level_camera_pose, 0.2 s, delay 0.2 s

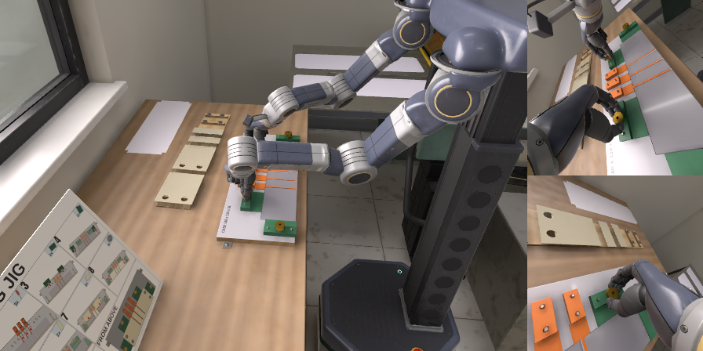R -21 711 1097, 0 100 0, -59 0 81, 16, tips 14 31 124, 24 62 126, 5 62 125, -10 43 56, -22 41 51. L -43 710 871, -1 100 0, 11 0 -99, 17, tips 14 -30 124, 24 -62 126, 6 -61 125, -10 -43 56, -22 -42 51. Base. Camera 1578, 0 60 80, 100 -1 0
R495678524500600500441500581016t500500500i500500500m500500500r500500500l500500500 L489678468499600500511500401017t500500500i500500500m500500500r500500500l500500500 B500500500

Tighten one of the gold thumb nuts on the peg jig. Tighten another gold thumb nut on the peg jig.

R495675524501600500419501559025t500495500i500505500m500505500l501499501 L490675467500600500541500409026t501505499i500494499m500495500
